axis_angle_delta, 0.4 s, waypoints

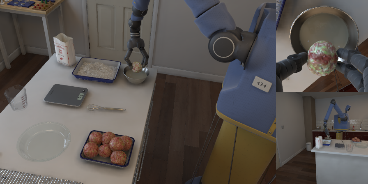R -78 -769 1016, 18 24 -95, -82 57 -1, 56, tips 0 -39 176, 15 39 178, -15 38 178. Base. Camera 1088 -61 1890, -67 -40 -62, -55 83 6

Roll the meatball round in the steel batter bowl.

position: 0.7 0.5 -2.4; rotation: -0.81 0.58 -0.02 25.3; gripper: 4.1; thumb: 0.0 0.4 -0.1; index: 0.0 -0.3 -0.1; middle: 0.0 -0.2 -0.1
base: 0.0 0.0 0.0
